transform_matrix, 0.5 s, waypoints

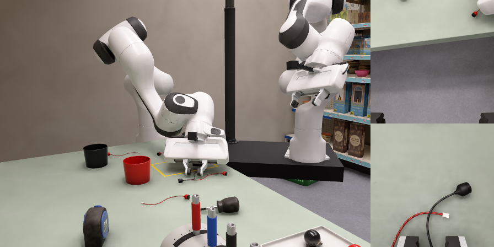R 630 -25 866, 74 3 -67, 4 -100 0, 22. L 546 292 1065, 47 -41 -78, -81 -56 -19, 80. Camera 1581 180 1223, -95 -23 -21, -23 97 -3
right matrix: 0.671 0.039 0.740 0.630 0.025 -0.999 0.031 -0.025 0.741 -0.002 -0.671 0.866; gripper: 0.022
left matrix: 0.355 -0.806 0.473 0.546 -0.719 -0.559 -0.413 0.292 0.598 -0.193 -0.778 1.065; gripper: 0.080

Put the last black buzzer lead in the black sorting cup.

right matrix: 0.671 0.040 0.741 0.631 0.025 -0.999 0.031 -0.025 0.741 -0.003 -0.671 0.863; gripper: 0.017
left matrix: 0.356 -0.806 0.473 0.545 -0.719 -0.559 -0.413 0.291 0.597 -0.193 -0.778 1.065
